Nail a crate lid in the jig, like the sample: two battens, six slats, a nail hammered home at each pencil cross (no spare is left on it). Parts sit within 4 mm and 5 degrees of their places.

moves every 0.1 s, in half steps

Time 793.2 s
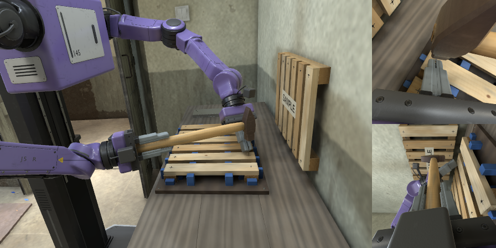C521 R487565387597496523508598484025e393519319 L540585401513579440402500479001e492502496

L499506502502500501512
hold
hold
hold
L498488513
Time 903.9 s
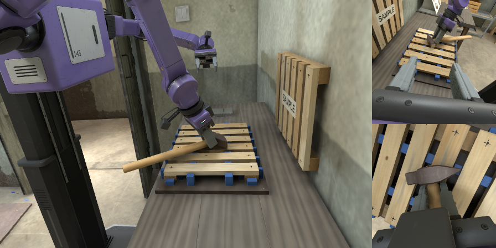C521 R515582415533591526541511410024e468455381 L522539495496537407400500505059e449491573

R516454426500514500500
R523472399500518500500
R530488382500522500500
R531496376500522500500
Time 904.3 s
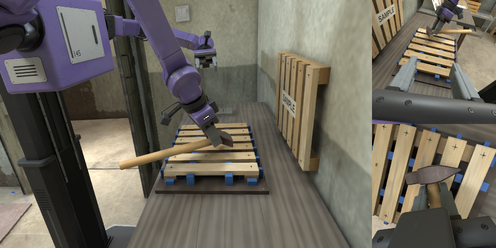C521 R519576402535591523533511406024e465452371 L522539495496537407400500504059e449491573

R531498373500524500500
R531498373500524500500
R529498372500524500500
R529498372500522500500
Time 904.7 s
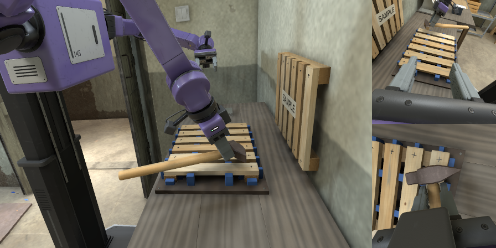C521 R524576382537591519521511403024e462454359 L522539495496537407400500504059e449491573

R529498372500522500500
R531498373500524500500e473528426
R531496373500524500500e474532431
R529496372498524499500
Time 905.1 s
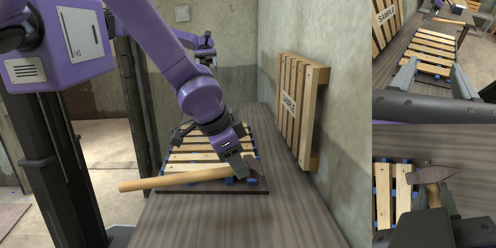C521 R529576362539591514509512401024e458459347 L522539495496537407400500504059e449491573

R529496372498524499500
R528498374498524499500
R528498374500522500500
R531496373500522500500
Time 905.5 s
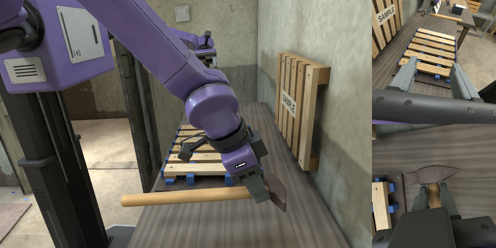C521 R533576342541591509496511401024e454464339 L522539495496537407400500504059e449491573

R529496372501522498500
R529498372501524498500
R528504377498524499500
R527514385498522499500
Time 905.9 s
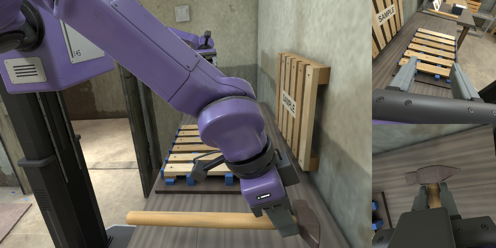C521 R538577322541591504484512402024e452473333 L522539495496537407400500504059e449491573

R519540419498516499500
R509566451
R504588481
R501592496
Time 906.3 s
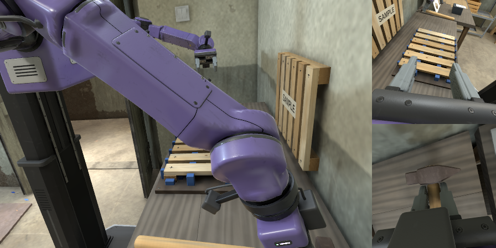C521 R541585311542591501477511403024e454485333 L522539495496537407400500504059e449491573

R499578502
R498556503
R498532503
hold
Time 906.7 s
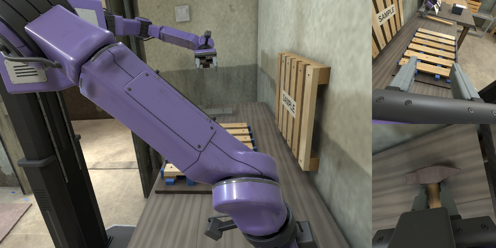C521 R541596311542591501477511403024e456494335 L522539495496537407400500504059e449491573

hold
hold
hold
R499502502500500500514
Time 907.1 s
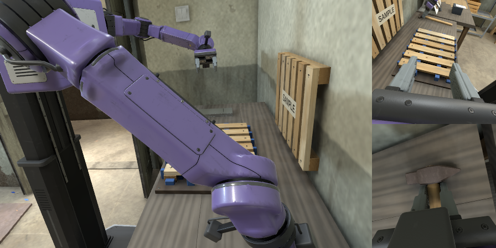C521 R541597311542591501477511403026e456495335 L522539495496537407400500504059e449491573

hold
hold
hold
R499494502502500501540
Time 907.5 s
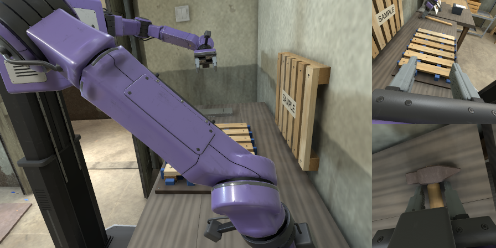C521 R541596312542591501477511403051e456495335 L522539495496537407400500504059e449491573

R493456503502500501540
R481416499500500500528
R459384503
R429376508
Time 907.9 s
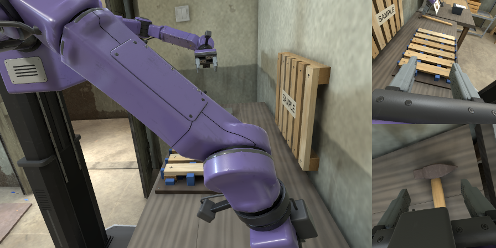C521 R538585312542591500477511403094e454484332 L522539495496537407400500505059e449491573

R409376513
R405386515e416368477
R429420512
hold
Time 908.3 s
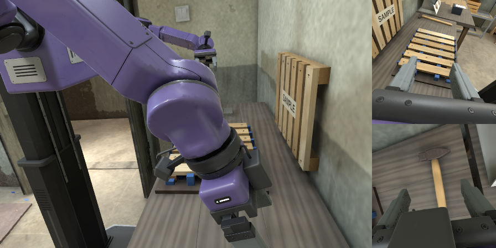C521 R524568314543590500477511403094e442462328 L522539495496537407400500505059e449491573

R483484503
hold
hold
hold
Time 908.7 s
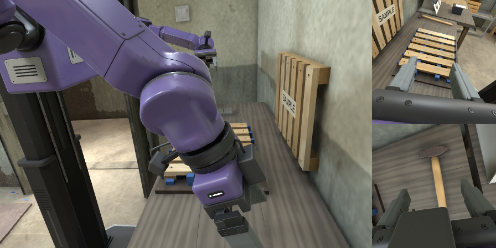C521 R523567314542591500477511403094e440460328 L522539495496537407400500505059e449491573

hold
hold
hold
hold
hold
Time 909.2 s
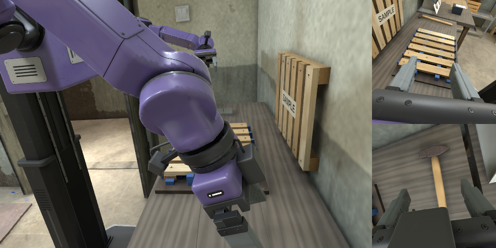C521 R523567314542591501477511403094e440460328 L522539495496537407400500504059e449491573

R500500500
hold
hold
hold
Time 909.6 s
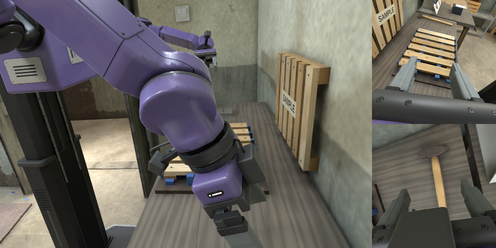C521 R523567314542591501477511403094e440460328 L522539495496537407400500504059e449491573

hold
hold
hold
hold
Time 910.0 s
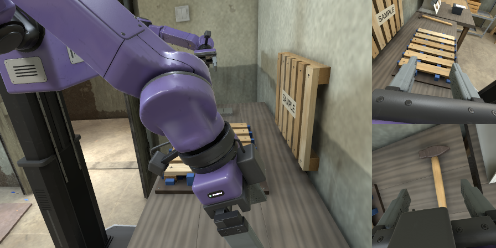C521 R523567314542591501477511403094e440460328 L522539495496537407400500504059e449491573

done
